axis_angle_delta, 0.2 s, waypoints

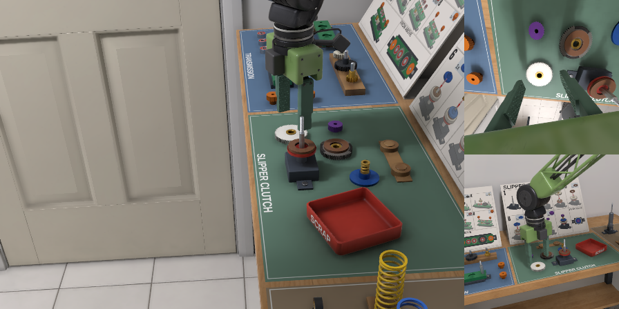R 997 213 44, 0 0 -100, -8 -100 0, 67. Camera 512 -548 534, 36 77 -53, 89 -46 -6

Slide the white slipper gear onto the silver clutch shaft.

position: -0.2 0.5 -0.8; rotation: 0.72 0.65 -0.24 0.1
